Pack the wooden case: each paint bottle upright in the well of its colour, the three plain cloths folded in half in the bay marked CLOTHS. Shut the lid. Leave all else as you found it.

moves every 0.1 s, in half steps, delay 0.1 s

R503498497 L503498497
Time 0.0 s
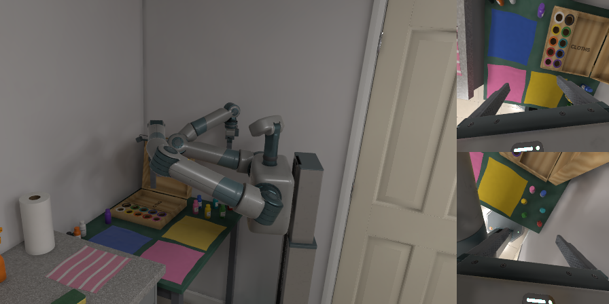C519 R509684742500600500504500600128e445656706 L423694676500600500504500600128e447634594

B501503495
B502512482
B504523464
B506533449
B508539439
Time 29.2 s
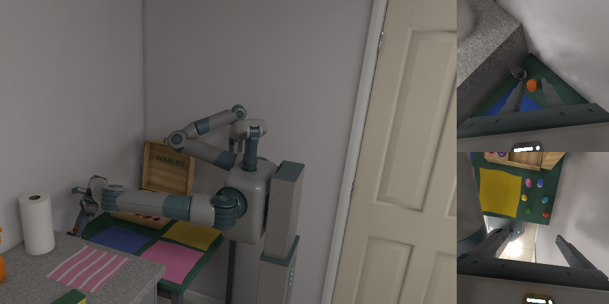C519 R518684732500600500536500593128e446656718 L332757651464591480452500588046e398676591

hold
hold
L503498500
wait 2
L503498500500500500496
hold
L503498500500500500496
hold
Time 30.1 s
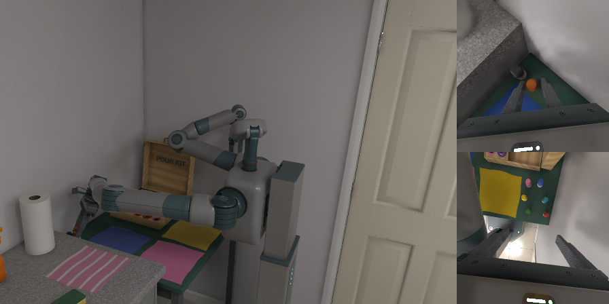C519 R518684732500600500536500593128e446656718 L332757651464591480452500588038e398676592

L503496497500500500496
hold
L501496499500500500496
L501498499
L503498500500500500496
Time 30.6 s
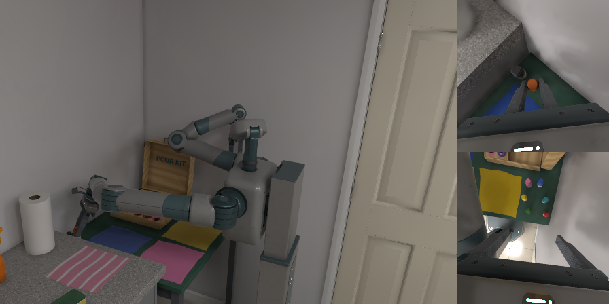C519 R518684732500600500536500593128e446656718 L333757651464591480452500588031e398676592

hold
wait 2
L501482499
L501462499
L503434500
L508416503500504500500
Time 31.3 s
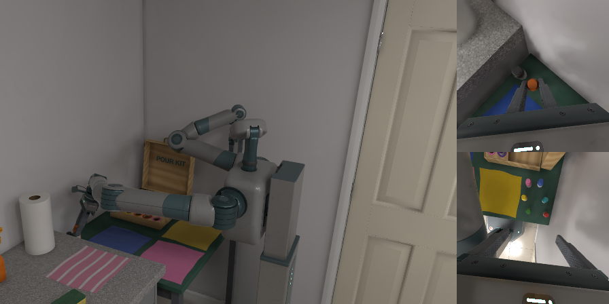C519 R518684732500600500536500593128e446656718 L332754651464591480452500588031e398674592

L524412518500514500500
L542420538500526500500
L559444554499536501500
L569468565499542501500
L572486569500546500500
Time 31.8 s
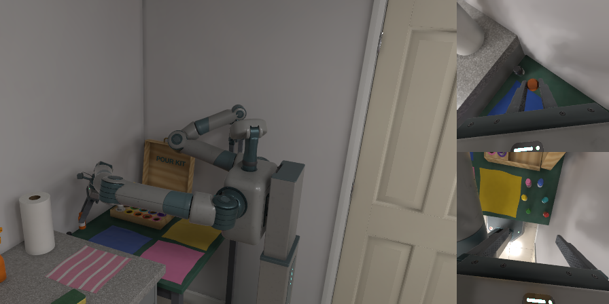C519 R518684732500600500536500593128e446656718 L339739657461591485465500594031e398665589

L575494572500548500500
L575498572501548499500
L578498572501548499500
L578498572500546500500
L578498572500546500500
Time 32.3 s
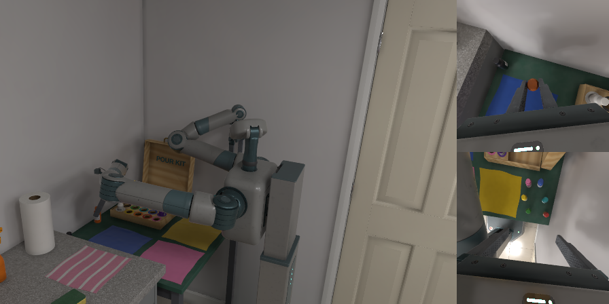C519 R518684732500600500536500593128e446656718 L353739671458591498496500600031e398663590

L578498572500546500500
L578498572500548500500
L578498572500548500500
L579498571500548500500
L581498573500548500500
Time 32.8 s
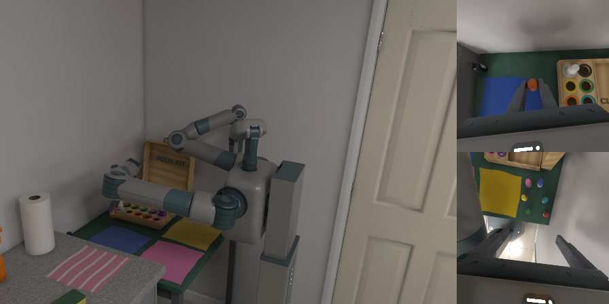C519 R518684732500600500536500593128e446656718 L368739686459591512528501596031e399663594

L581498573500548500500e508500536
L579498571501548499500e508502536
L579498571501546499500e509502537
L574498565500544500500
L569500559500540500500
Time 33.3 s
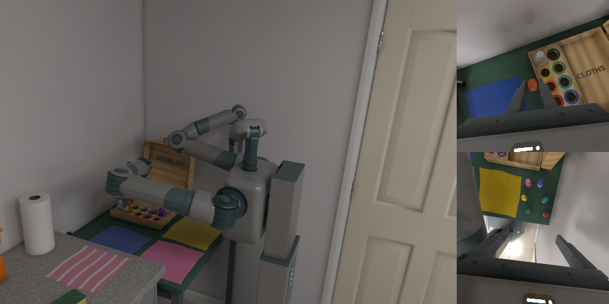C519 R518684732500600500536500593128e446656718 L383739701465591524557500582031e401662600

L557510549500534500500
L543522536501526499500
L527532521
L514532509
L507522502
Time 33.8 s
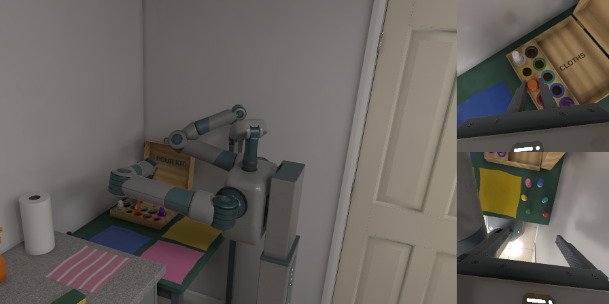C519 R518684732500600500536500593128e446656718 L392743709471591530572500569031e402665606

hold
hold
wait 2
L500500497
L499504499
L499510499
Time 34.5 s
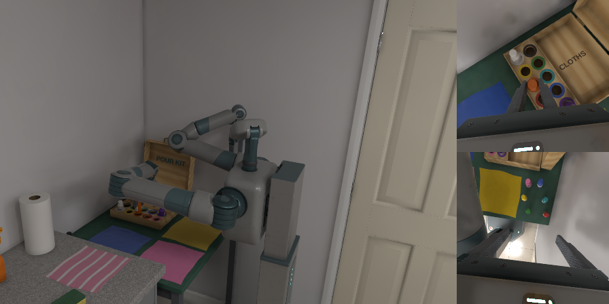C519 R518684732500600500536500593128e446656718 L393745710471591530572500569031e402667606

L500512500
L501512499
L501512499
L501512499
L501514499
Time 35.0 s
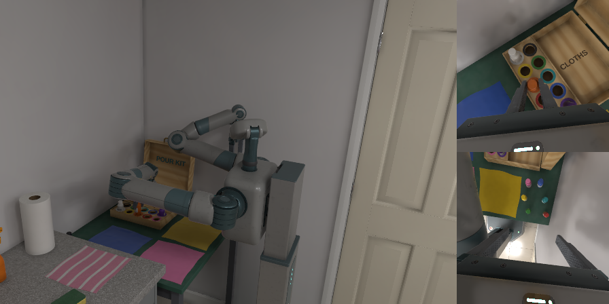C519 R518684732500600500536500593128e446656718 L392747710471591530572500569031e402668607

L500514497
L500514497
L501514499
L503514497
L503514497499500501500
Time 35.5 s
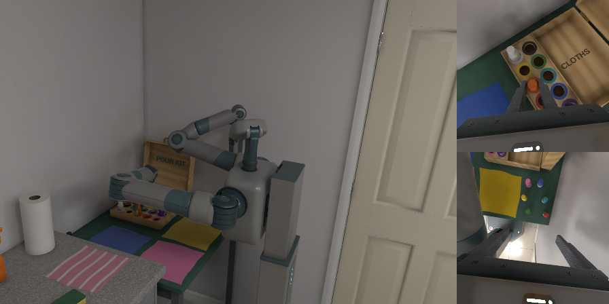C519 R518684732500600500536500593128e446656718 L392751710471591531572500569031e402670607

L503512497
L501512499
L500512497
L500512497
hold
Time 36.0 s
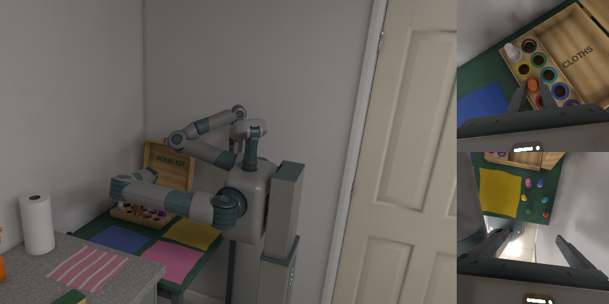C519 R518684732500600500536500593128e446656718 L392754710471591530572501569031e402672608

hold
hold
L503502497500500500515
hold
hold
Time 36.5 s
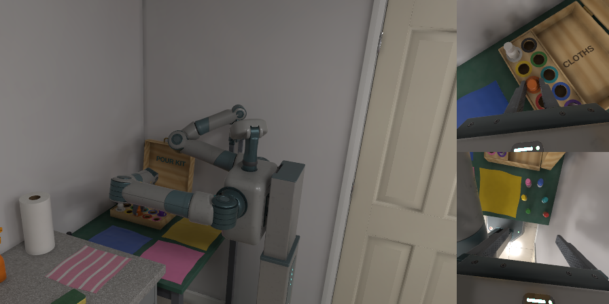C519 R518684732500600500536500593128e446656718 L392755710471591530572501569046e402673608

hold
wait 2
L500478500
L500456500
L499428499
L492412491
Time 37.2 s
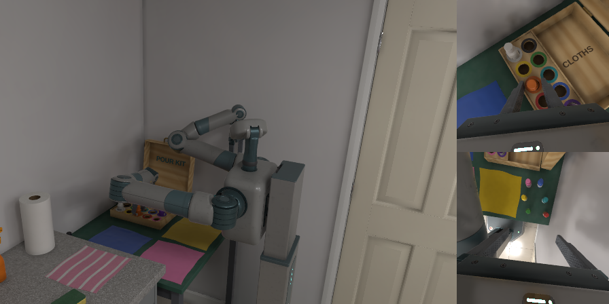C519 R518684732500600500536500593128e446656718 L392753710471591530572501569046e402672608

L471418467500494500500
L444438437500486500500
L421464412500482500500
L408482400501478499500
L404494392501478499500
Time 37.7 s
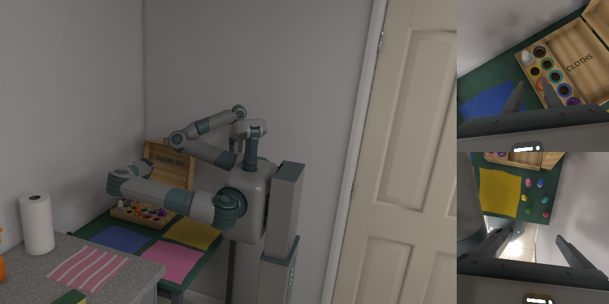C519 R518684732500600500536500593128e446656718 L385740703469591528569501573046e400664600

L403500391500476500500
L403502391500476500500
L403500391500476500500
L403500391500476500500
L403500391500478500500e497502430
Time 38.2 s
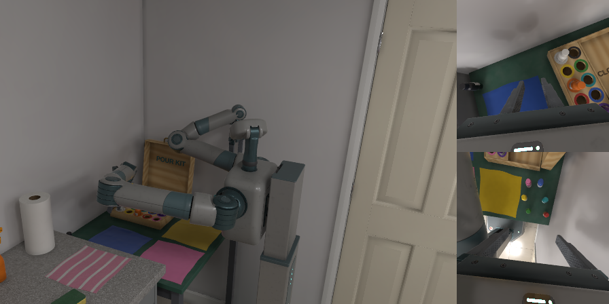C519 R518684732500600500536500593128e446656718 L366739682465591524556500583046e398664582

L403500391500478500500
L401500392499478501500
L403500391499476501500
L403500391499476501500
L403502391500476500500
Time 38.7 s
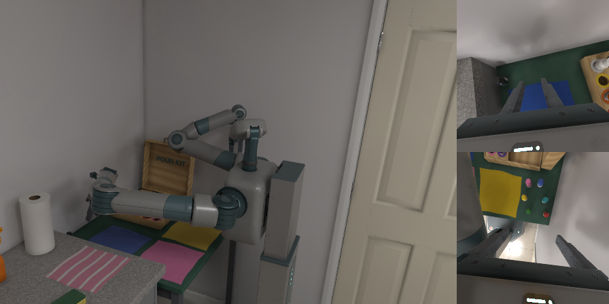C519 R518684732500600500536500593128e446656718 L347740660462591518543500590046e397665568

L407508395500478500500
L424530415500482500500
L445556439501486501500
L469572466
L487574482
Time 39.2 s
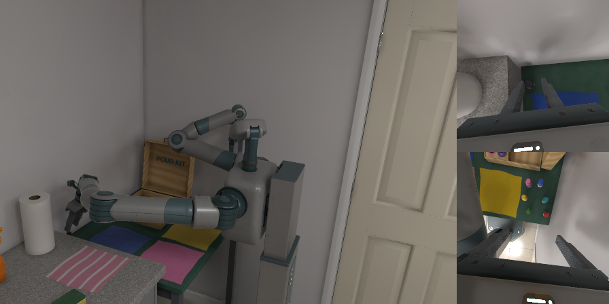C519 R518684732500600500536500593128e446656718 L330744642461591513530499595046e398669560

L498560494499498501500
L501546499
L503528500
hold
hold
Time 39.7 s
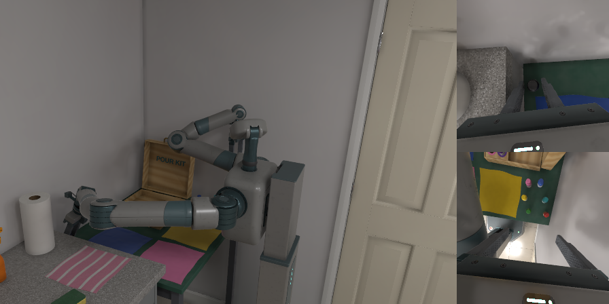C519 R518684732500600500536500593128e446656718 L328756639460591512528500596046e398675560

L503498500
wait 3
L503498500500500500496
hold
hold
L503498500500500500496
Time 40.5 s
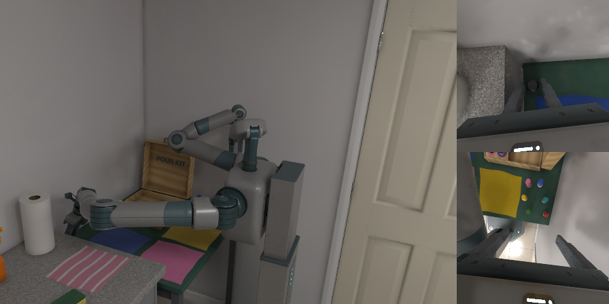C519 R518684732500600500536500593128e446656718 L328757639460591512528500596042e398676560

hold
L503496500500500500496
hold
L503496500501500501496
hold
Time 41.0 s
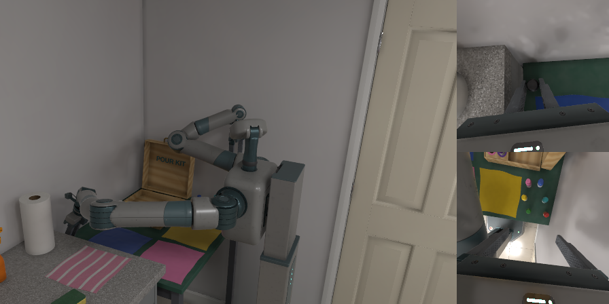C519 R518684732500600500536500593128e446656718 L328757639460591512528500596034e398676560

L501498499500500500496
L501498499500500500500
hold
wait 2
L503480500
L503462500
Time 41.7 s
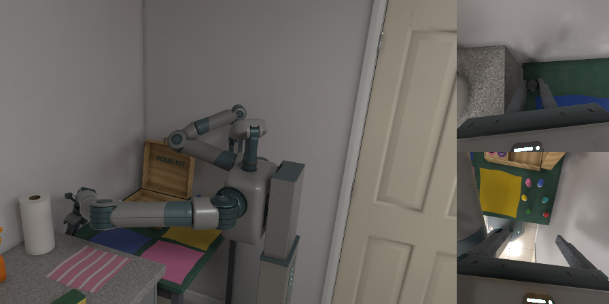C519 R518684732500600500536500593128e446656718 L328757639460591512528500596030e398676560

L501434501
L503414500e501452501
L505394506
L512384516
L526400547500504500500
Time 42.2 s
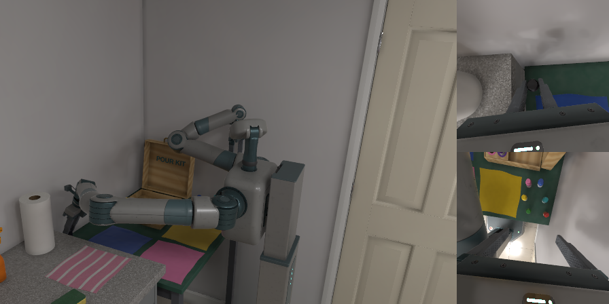C519 R518684732500600500536500593128e446656718 L328745640460591512528500596030e398669559

L539426577
L552458604499508499500
L557478618500508500500
L560492621500508500500
L561496623500508500500
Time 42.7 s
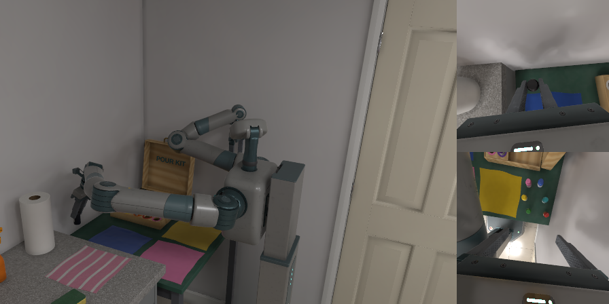C519 R518684732500600500536500593128e446656718 L335731654461591513531500595030e398661568

L561498623500508500500
L562498624500508500500
L562498624501508501500
L562498624501508501500
L561498623501508501500
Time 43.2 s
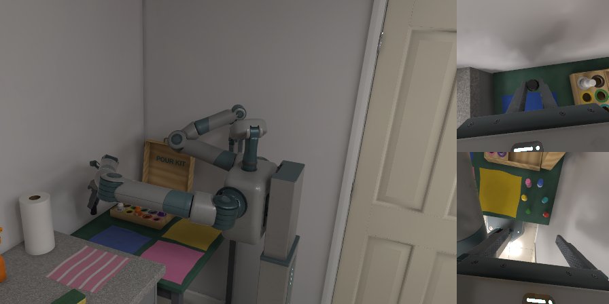C519 R518684732500600500536500593128e446656718 L346731679461591515536500593030e398661588

L561498623500508500500
L561498623500508500500
L561498623501508501500
L561498623501508501500
L561498623501508501500
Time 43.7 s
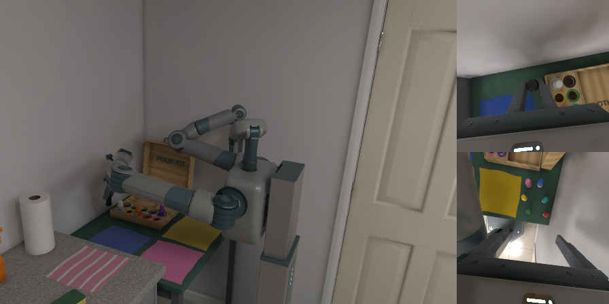C519 R518684732500600500536500593128e446656718 L357731703462591517541500591030e403662609

L562496621500508500500
L561500617500508500500
L551518599501508501500
L538538573501506501500
L522554542
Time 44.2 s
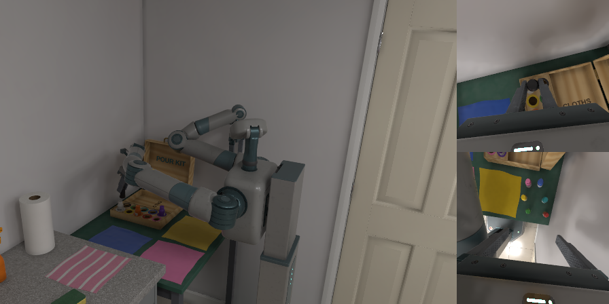C519 R518684732500600500536500593128e446656718 L369732727463591519546500589030e414665632

L512560519
L505554506
L503542500
L503526497
hold
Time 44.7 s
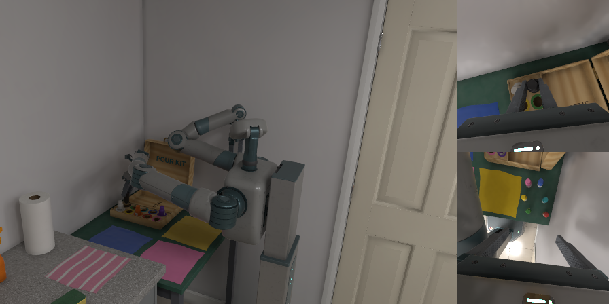C519 R518684732500600500536500593128e446656718 L371743733463591520547500588030e417672638

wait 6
L502498496
hold
hold
L502500496
L500504494
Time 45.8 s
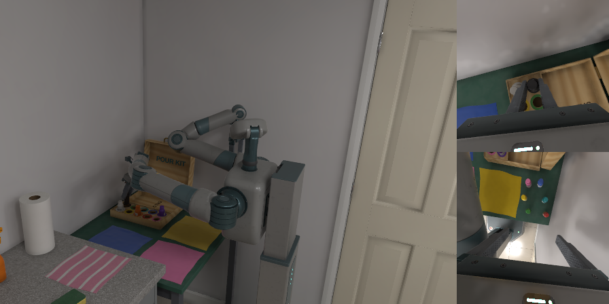C519 R518684732500600500536500593128e446656718 L371745733463591520547500588030e417673637

L500508494
L500510494
L502512496
L502512496
L501512499
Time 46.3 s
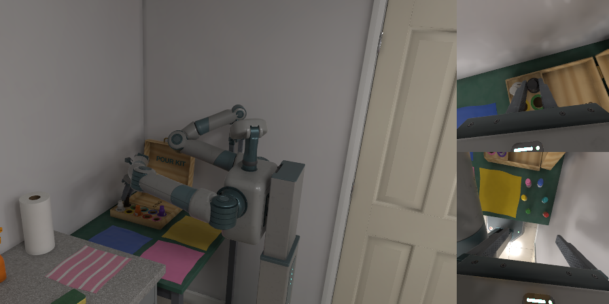C519 R518684732500600500536500593128e446656718 L371747733463591520547500588030e417674637

L501512499
L501512499
L502512496
L502512496
L502512496
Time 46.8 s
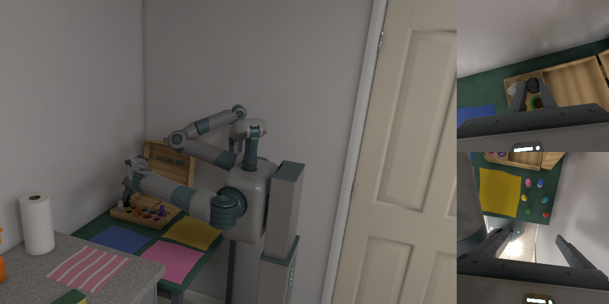C519 R518684732500600500536500593128e446656718 L371750733463591520547500588030e417676637

L503514497
L503514497
L503514497
L502512496
L502510496
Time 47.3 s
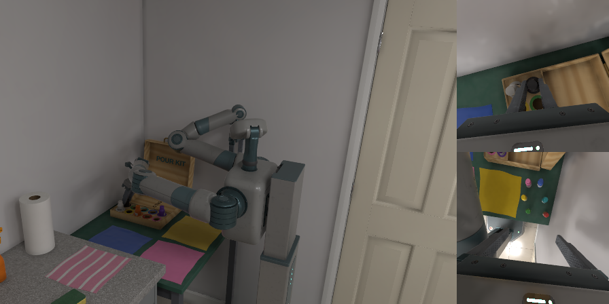C519 R518684732500600500536500593128e446656718 L371753733463591520547500588030e417678638

L500506497
hold
hold
hold
L503500497500500500512
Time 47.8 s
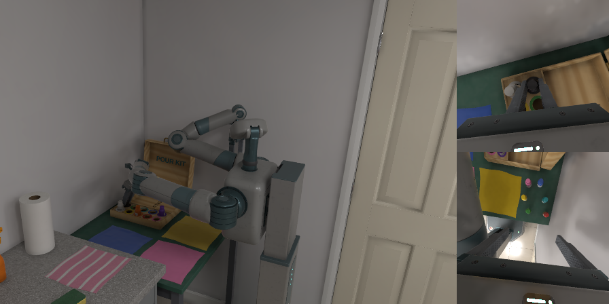C519 R518684732500600500536500593128e446656718 L371755733463591520547500588030e417679638

hold
hold
hold
hold
hold
R510492494500498494460e495502483 L500482497
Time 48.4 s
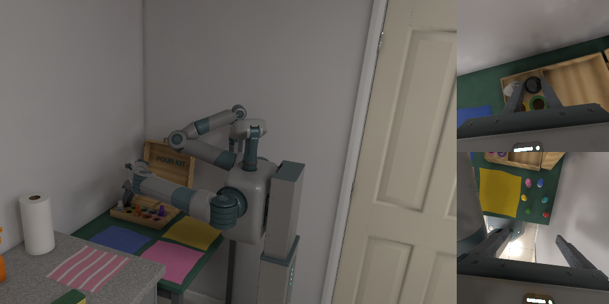C519 R518684732500600500536500593128e446656718 L371755733463591520547500588042e417679638

R522484491499498487460e492496470 L499466496
R536472487500496479460e488488454 L499444496
R548462482497494470460e490494455 L500428494
R559450477498494462478e489504461 L504416486
R568440474495494456500e490522482 L509412474
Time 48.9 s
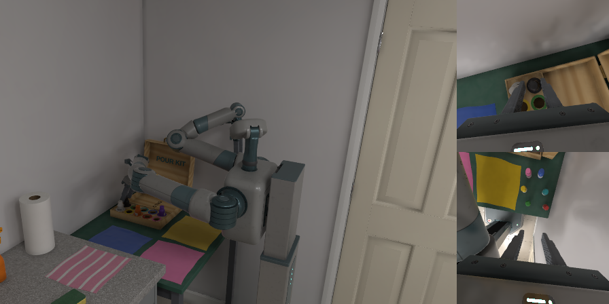C519 R523680731512599499533497594046e445653713 L371747732463591520548500588042e417675637

R571432472494494452500e491530490 L515430444499498496500
R571426469494494449500e492534491 L519454419499496496500
R567422464494496449500e491532484 L524476401498496494500
R563416463494496449500 L526488391498496494500
R560414462492498449500 L528494387496496493500e457474404
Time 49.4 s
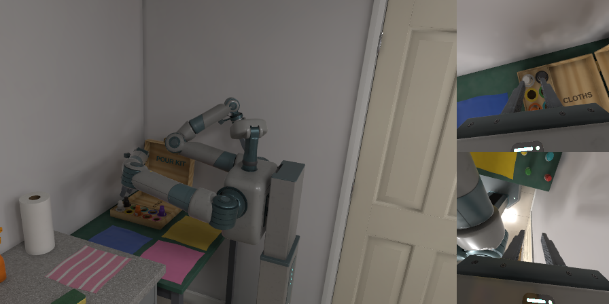C519 R537667725543590497527490596046e444656710 L374736720464592519546500589042e410665625

R556410464492498449500e494540500 L528496387496496493500
R552408462490500450500e493544504 L529496388496494493500
R546404462490500450500 L529498388496494493500
R540402461490502450500 L529496388496494493500
R535400461489502448500 L529498388496496493500
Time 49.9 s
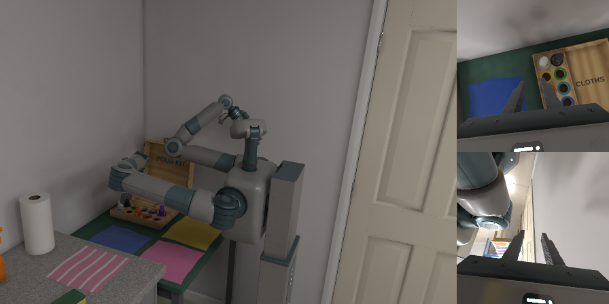C519 R547649718571570493522487597046e443661709 L379735699467593516543500590042e402660606

R529398461489502448500 L529498388496496493500
R522396462489502448500 L528498390496496493500
R515396463489504448500 L528496390496496493500
R509394462487504450500 L528496390496494493500
R503394465487506450500 L529496391
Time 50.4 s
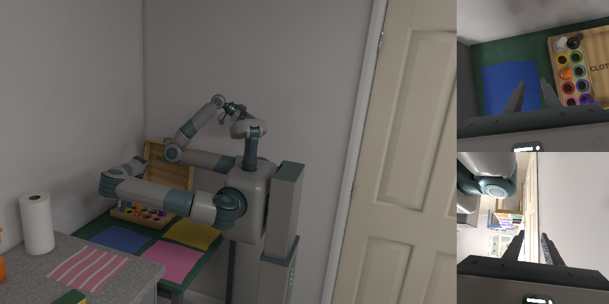C519 R552629711590541488519486597046e442667708 L384735677471595513541500591042e399658586

R496396466487506450500e498544494 L529496391498496494500
R488396468487506450500e498546494 L529496397498496494500
R482398471487506450500e499548496 L525496405496496493500
R476398473487506450500e500552503 L522496419
R469400477486506451500e501552507 L518496433496496496500
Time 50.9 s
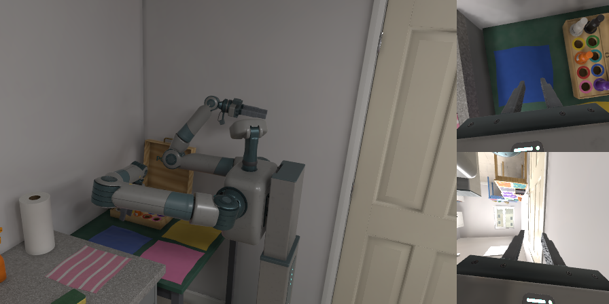C519 R550609704598508483518488598046e441674707 L389735657474596511538499593042e399657567

R463404479486506451500 L516496448
R456408483486506451500 L512498462
R450410486486506451500 L508498476
R444414488486508451500
R437418492486508451500
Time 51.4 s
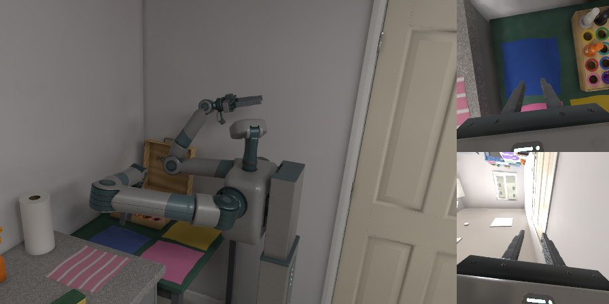C519 R541590700594473480518491598046e442682709 L392734648476596510537500593042e400656558

R432422496484508450500
R428428500484508450500
R423434504484508450500
R419440508486506451500
R414446512486506451500
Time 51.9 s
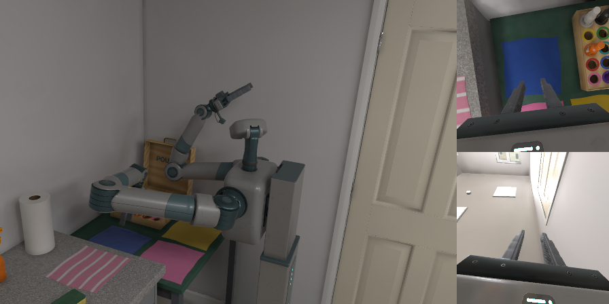C519 R527575700579442480521494598046e443692712 L392734648476597510537500593042e400656558

R410452513486506451500
R408458517486508451500
R404466521484508452500
R402474526484506452500
R399484528483506451500
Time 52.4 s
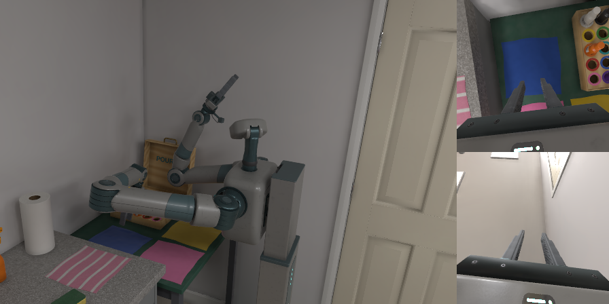C519 R508567703555418484524497597046e447701717 L392734648476597510537500593042e400656558

R401490530483506451500
R405498529486506454500
R413504529487504458500
R425508527489504464500
R438510523490502468500
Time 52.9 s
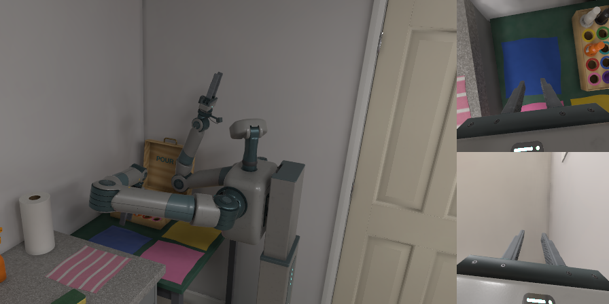C519 R489566708526404492526499596046e451711721 L392734648476597510537500593042e400656558

R454508517493502477500
R467508514495502483500
R481504509496502490500
hold
hold
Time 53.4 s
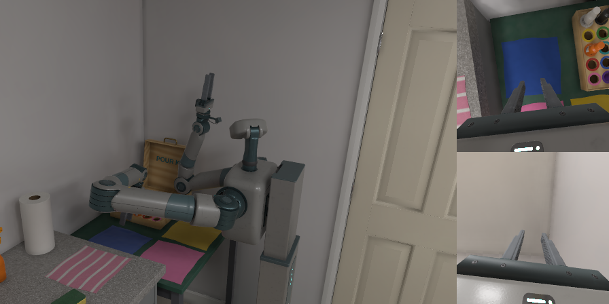C519 R480568712512401495528499596046e455716725 L392734648476597510537500593042e400656558

hold
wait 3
R507496499 L503498503
hold
hold
R506498500
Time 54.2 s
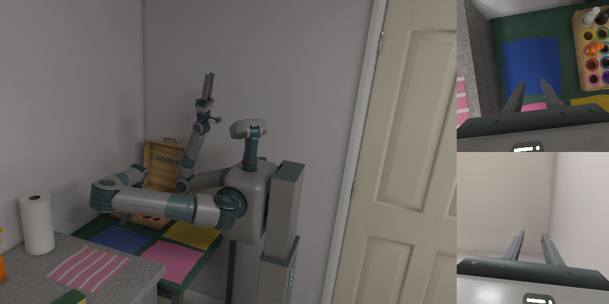C519 R480567712512401496528499596046e454715725 L392734648476597510537500593042e400656558

hold
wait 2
R503492500 L501492499e501488504
R503482500e503488503 L501482499e500482503
R504470499e503476503 L501470501e500470503
R504460499e504466502 L503460500e500464503
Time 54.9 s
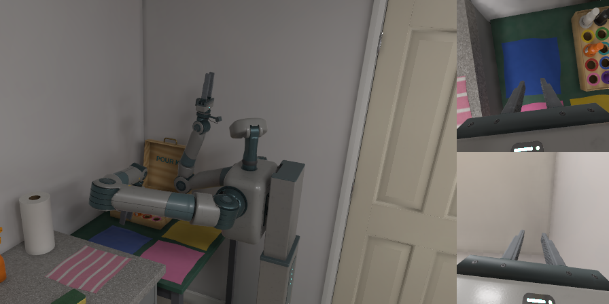C519 R480566712512401496528499596046e454714725 L392733648476597510537500593042e400655558

R504450499e501456499 L503450500e500454503
R504440499e500446500 L503440500e500446503
R503432500e497436500 L503430500e501440501
R503434500e497438500 L503432500e501442501
R503442500e499448499 L501440499e500448503
